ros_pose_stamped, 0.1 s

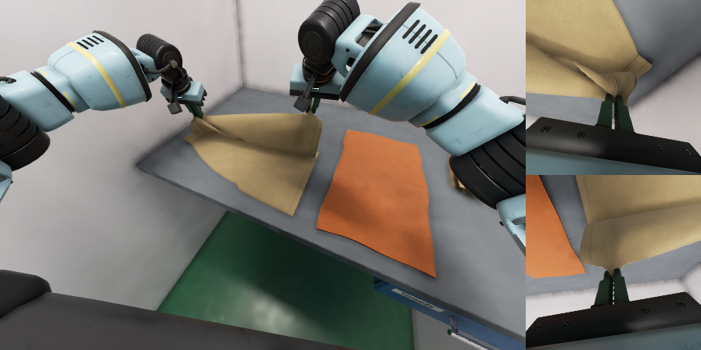R 684 -55 999, 50 -7 -86, 13 99 -1, 4. L 735 310 926, 42 -1 -91, 4 100 1, 6. Base. Head 8 48. Camera 213 12 1231, 66 9 -74, 14 -99 0
right_pose: {position: {x: 0.6841, y: -0.0553, z: 0.9993}, orientation: {x: 0.063, y: 0.963, z: -0.022, w: 0.262}}
right_gripper: {position: 0.0042}
left_pose: {position: {x: 0.7352, y: 0.3096, z: 0.9260}, orientation: {x: 0.020, y: 0.976, z: 0.001, w: 0.215}}
left_gripper: {position: 0.0062}
base: {forward: 0.0000, left: 0.0000, turn_left: 0.000}
head: {pan: 0.141, tilt: 0.838}

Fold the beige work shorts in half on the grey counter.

right_pose: {position: {x: 0.6868, y: -0.0562, z: 0.9976}, orientation: {x: 0.063, y: 0.963, z: -0.022, w: 0.260}}
right_gripper: {position: 0.0000}
left_pose: {position: {x: 0.7375, y: 0.3097, z: 0.9241}, orientation: {x: 0.019, y: 0.977, z: 0.002, w: 0.213}}
left_gripper: {position: 0.0063}
base: {forward: 0.0006, left: 0.0002, turn_left: 0.000}
head: {pan: 0.142, tilt: 0.837}
